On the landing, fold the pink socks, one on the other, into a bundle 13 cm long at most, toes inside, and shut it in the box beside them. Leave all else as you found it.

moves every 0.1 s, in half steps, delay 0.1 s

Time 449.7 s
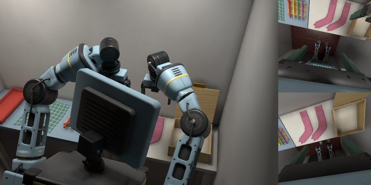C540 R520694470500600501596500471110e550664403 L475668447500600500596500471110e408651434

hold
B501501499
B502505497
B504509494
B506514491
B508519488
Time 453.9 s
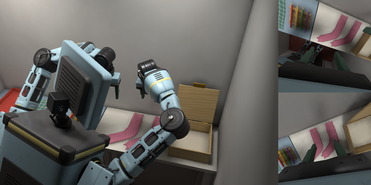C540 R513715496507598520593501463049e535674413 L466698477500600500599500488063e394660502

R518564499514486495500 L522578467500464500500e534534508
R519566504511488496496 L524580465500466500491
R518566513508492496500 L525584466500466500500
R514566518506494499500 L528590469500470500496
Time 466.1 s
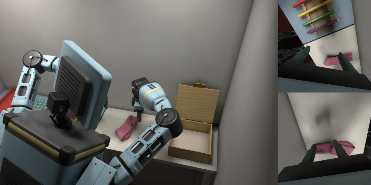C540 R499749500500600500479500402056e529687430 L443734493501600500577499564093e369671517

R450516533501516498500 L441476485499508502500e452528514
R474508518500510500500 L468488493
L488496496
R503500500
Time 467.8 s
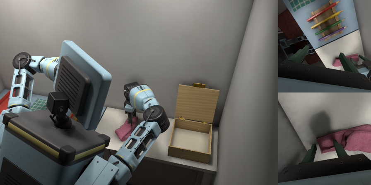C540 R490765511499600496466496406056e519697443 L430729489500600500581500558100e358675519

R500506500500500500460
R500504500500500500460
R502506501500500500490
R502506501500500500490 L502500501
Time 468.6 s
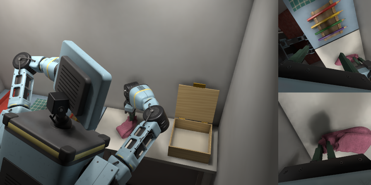C540 R490765511499600496466496406014e519697443 L430729489500600500581500558100e358675519

R500506500500500500493
hold
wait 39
R501506498
R499496494504500498500
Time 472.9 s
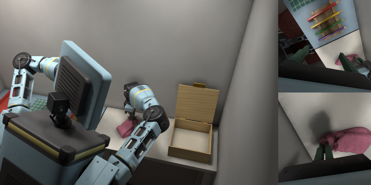C540 R490765511499600496466496406006e519697442 L430729489500600500581500558100e358675519

R496484489508500496500
R493468482514498495490
R493456480516498495500
R492456481516498495500
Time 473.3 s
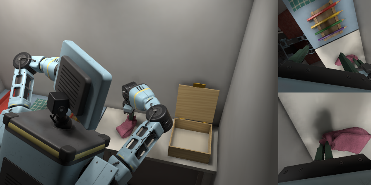C540 R489759508502600506467506406005e523691437 L430729489500600500581500558100e358675519

R492462484514498495500
R497478490
R500492497
hold
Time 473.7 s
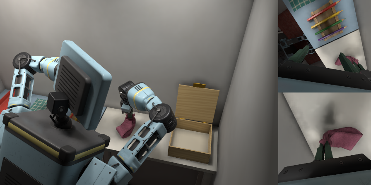C540 R487754505504599512468512406005e525687434 L430729489500600500581500558100e358675519

hold
R494492488510500497500e506482485
R488484476518498493500e516470469
R487482468523496492500e518466463
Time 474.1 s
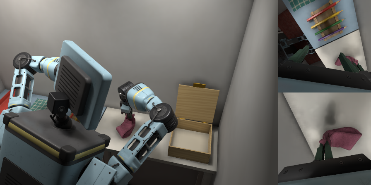C540 R486752503506598518469519407005e526683431 L430729490500600500581500558100e358675519

R485486466522496494500
R483496462522494494500
R481504458522492494500
R481512453522490494500
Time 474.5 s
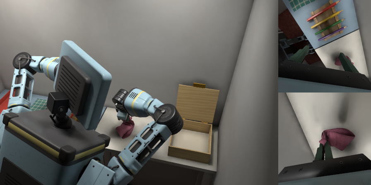C540 R483751496510594533473534410004e529679425 L430729489500600500581500558100e358675519

R479518452522490494500
R479524454519490494500
R482522461514492495526e506500492
R490514477507496498500
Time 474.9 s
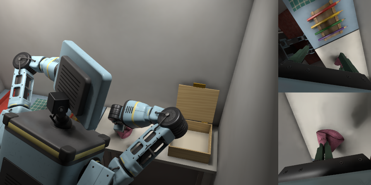C540 R479756485510587548482549415010e533679420 L430729489500600500581500558100e358675519

R496506492503498500500
hold
R500500497
R494500485497492500500
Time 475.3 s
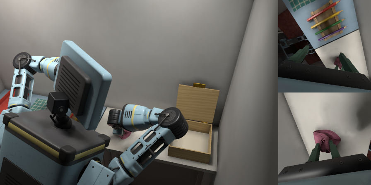C540 R478756484510586549482550415030e533679420 L430729489500600500581500558100e358675519

R484500471493484500500
R481500466492480501500
R482498467492480501505
R485496474490480500500
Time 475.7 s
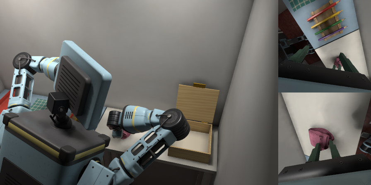C540 R475756478504589546492546412032e534678418 L430729489500600500581500558100e358675519

R487492480488480499511
R491484486488476499500
R493476490488470496513e514506485
R496472495486466495500
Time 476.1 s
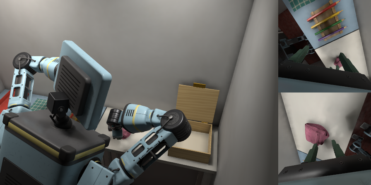C540 R473753474498592538512538408060e536677414 L430729489500600500581500558100e358675519

R500472500486466495512
R501474506488464493500
R502480507488464493511
R503486510489464492500
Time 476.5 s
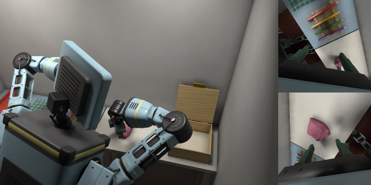C540 R473747475494596528537528411083e536677414 L430729489500600500581500558100e358675519

R505492514489464492511
R505496516490464490500
R507498518490464490509
R507500518490464490500e485500524
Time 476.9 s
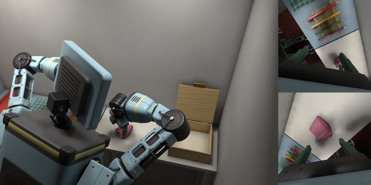C540 R474746478494598518561518423103e534679418 L430729489500600500581500558100e358675519

R506502519492466491506
R506502519493464490500
R507506518493464490500
R507508518496464489500
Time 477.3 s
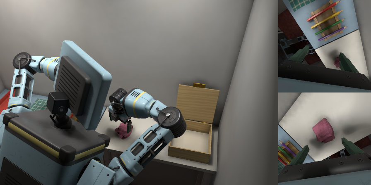C540 R475746481497599512578509439109e532679422 L430729489500600500581500558100e358675519

R508510516496464489500
R506512515497466490500
R505510514498472493500
R502506507499484494500
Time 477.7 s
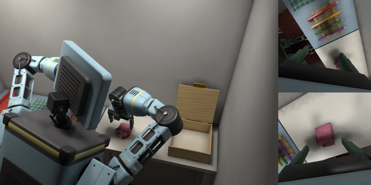C540 R476749485502600509593501463109e530682427 L430729489500600500581500558100e358675519

R500502503500494497500
hold
hold
R507524508e499506504
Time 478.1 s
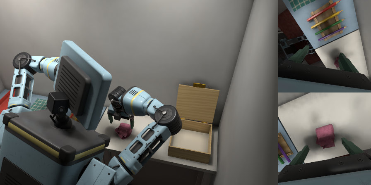C540 R476749485503600508594500465109e529682427 L430729489500600500581500558100e358675519

R512546517500502500500
R511558516
R507558508
R503550502
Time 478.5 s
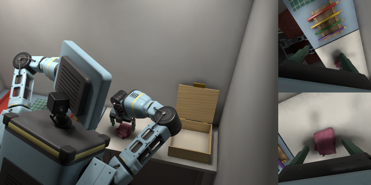C540 R479760488503600508593500465109e529688430 L430729490500600500581500558100e358675519

R500540500
R498522499
R500508500
hold
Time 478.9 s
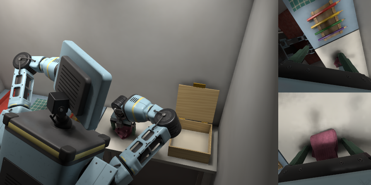C540 R479766488503600508594500465109e530691431 L430729489500600500581500558100e358675519

R500500500500500500460
R500500500500500500460
R500500500500500500460
R500500500500500500460
R500500500500500500490
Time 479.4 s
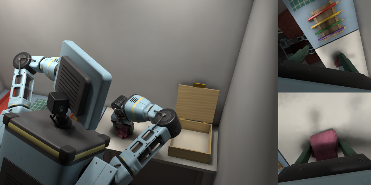C540 R479766488503600508594500465077e530691431 L430729489500600500581500558100e358675519

R500500500500500500490
R500500500500500500490
R500500500500500500490
R500500500500500500490
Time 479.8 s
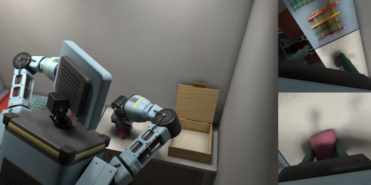C540 R479766488503600508594500465053e530691431 L430729489500600500581500558100e358675519

R500500500500500500490
R500500500500500500490
R500500500500500500490
R500500500500500500490
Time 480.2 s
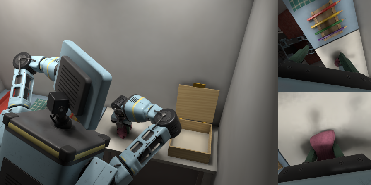C540 R479766488503600508594500465034e530691431 L430729489500600500581500558100e358675519

hold
R500496500
R503484500
R506470499
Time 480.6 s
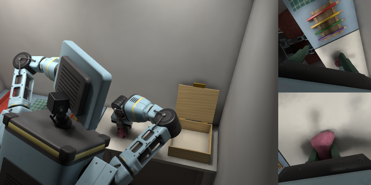C540 R479765488503600508594500465031e530690431 L430729489500600500581500558100e358675519

R508456496e505474484
R509444494e504470481
R510442497e500468483
R510450497
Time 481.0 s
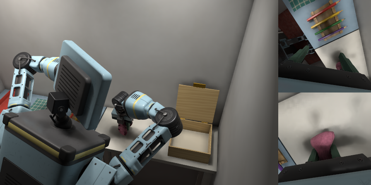C540 R480757487503600509594500465031e530686428 L430729489500600500581500558100e358675519

R506468499
hold
R500500500
hold
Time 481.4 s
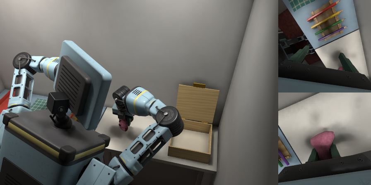C540 R481749487503600509594500465031e531683426 L430729489500600500581500558100e358675519

hold
hold
R531490488
R564478478500502500500
R586470472
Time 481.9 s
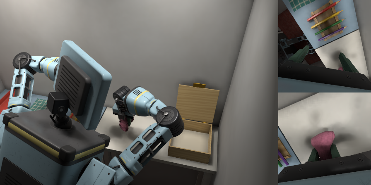C540 R484749486503600508594500465031e532683424 L430729490500600500581500558100e358675519

R590470470499502502500e540498430
R594470468e536498429
R594468468500502500500e531502433
R594470468e527504435
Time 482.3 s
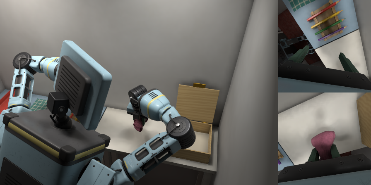C540 R505742479503600508593501463031e543683406 L430729489500600500581500558100e358675519

R596472469500502500500
R597478471498502499500
R600486470498502499500
R599494472e515514451
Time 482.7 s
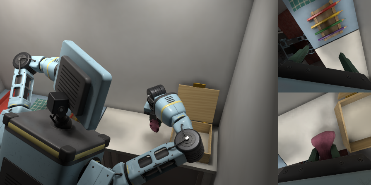C540 R526736473503600508592501462031e547686393 L430729489500600500581500558100e358675519

R599498472e511512456
R599500472e509512462
R599502472
R594516475
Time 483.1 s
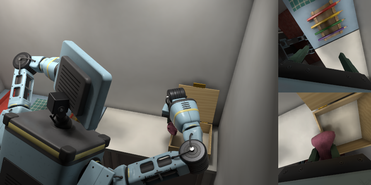C540 R548736467502600508592501462031e550689385 L430729489500600500581500558100e358675519

R582532481
R559552492
R534566501
R516574505
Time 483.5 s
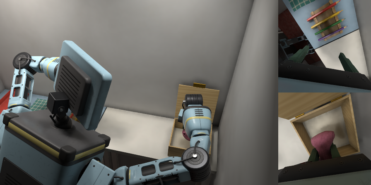C540 R562742463502600508592501462031e551693383 L430729489500600500581500558100e358675519

R510574507e504522508
R507568508e502518507
R504556508501500498540e502518507
R502532504500500500540e500508503
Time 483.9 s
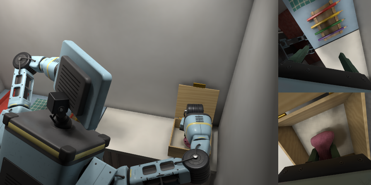C540 R565758465503600508592500462031e552698385 L430729489500600500581500558100e358675519

R499510502500500500540e500502497
R498500499500500500540
R500498500500500500528
hold
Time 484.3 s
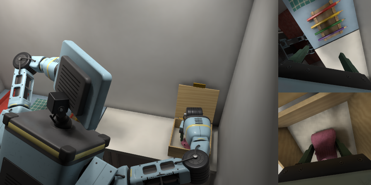C540 R565762465503600508592500462077e552699385 L430729489500600500581500558100e358675519

R500500500
hold
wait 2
R500474500504500498500
R499444502507500498500
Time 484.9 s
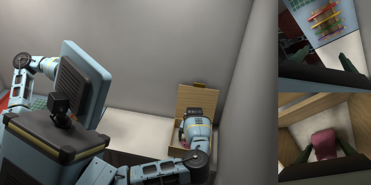C540 R566761465503600508592500462090e552699385 L430729489500600500581500558100e358675519

R500418503511500496500
R502408507515500494497
R507402518519498492497e494466485
R508402529522496491500
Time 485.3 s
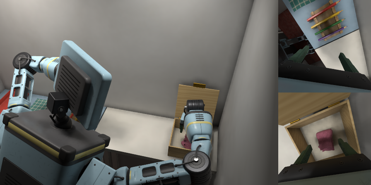C540 R566744466507598517592500462087e552695381 L430729489500600500581500558100e358675519

R511402538526496492500
R512404544529494492497
R513404545528494489500
R515404546528494489500
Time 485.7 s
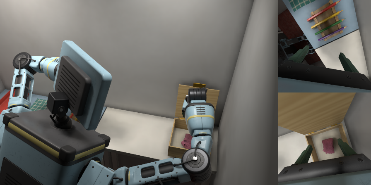C540 R568723475512592536594501466084e550690380 L430729489500600500581500558100e358675519

R513402545530492490500
R513404545530494490497
R513404545528494489500e496492519
R513408542528494489500
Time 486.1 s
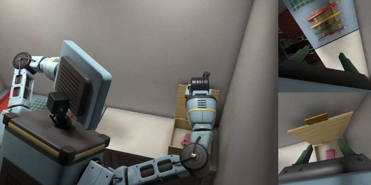C540 R571701484516581556595501470081e549686382 L430729489500600500581500558100e358675519

R509426534523496492500
R508444526518496493500
R504470515
R502490504504500498500
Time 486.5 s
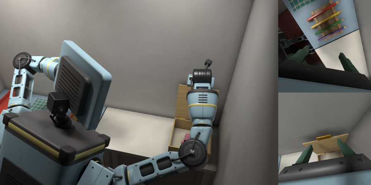C540 R573687491518571568597500474081e548684387 L430729489500600500581500558100e358675519

hold
hold
R506516519504500501497
R509530537510502500500
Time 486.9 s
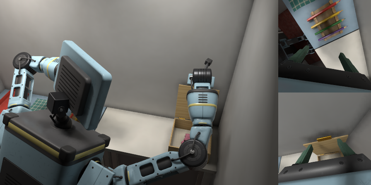C540 R573686491519570569597500474081e548684387 L430729489500600500581500558100e358675519

R510534543511502498500
R509526534510502500500
R506514519507500500500
R501504506503500500500
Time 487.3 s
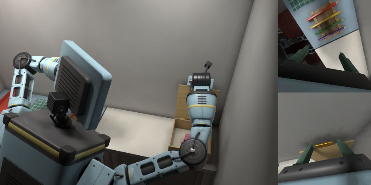C540 R575693499520565573596502473078e549688390 L430729489500600500581500558100e358675519

hold
R500500500500500500479
hold
hold
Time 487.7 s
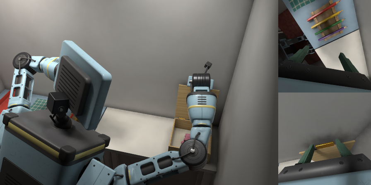C540 R575693500520564574596502473060e549688390 L430729489500600500581500558100e358675519

hold
R500500497
R496498482500500500497
R491496463
R484496438
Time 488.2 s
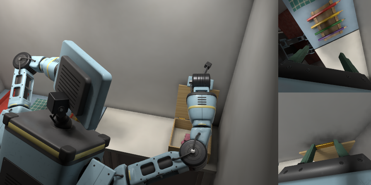C540 R574692497520564574596501473060e550689386 L430729490500600500581500558100e358675519

R479500422
R477508410
R475518406e500522407
R474528405
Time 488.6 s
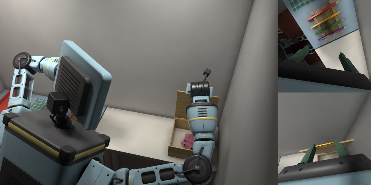C540 R571692483520564574596501473060e551692373 L430729489500600500581500558100e358675519

R473538410
R475546414
R474554418
R477562425
